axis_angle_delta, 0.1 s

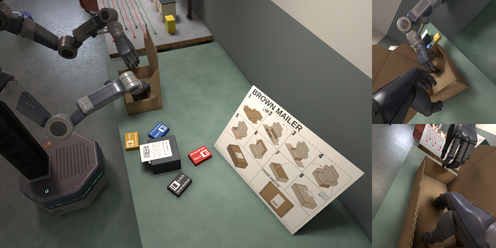R 579 -173 17, 1 0 -100, 39 92 1, 78, tips 15 0 125, 21 93 125, 4 93 125, -13 93 122, -27 93 108. L 579 5 101, 22 -1 -98, -7 100 -2, 42, tips 15 -19 124, 21 -76 126, 4 -76 125, -13 -76 121, -27 -78 109. Base. Camera 517 -1041 838, 21 61 -77, 94 -33 0

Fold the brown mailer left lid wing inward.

right position: 0.0 0.0 -0.9; rotation: -0.75 0.64 -0.15 1.9; gripper: 8.1; thumb: 0.0 0.1 0.0; index: 0.0 0.0 0.0; middle: -0.3 0.7 0.2; ring: 0.0 0.0 0.0; little: 0.0 0.1 0.0
left position: 0.9 2.0 0.5; rotation: -0.46 0.65 0.60 9.3; gripper: 4.6; thumb: 0.0 0.2 0.0; index: 0.0 -0.1 0.0; middle: 0.0 -0.2 0.0; ring: 0.0 -0.2 0.0; little: 0.0 -0.1 0.0
base: 0.0 0.0 0.0
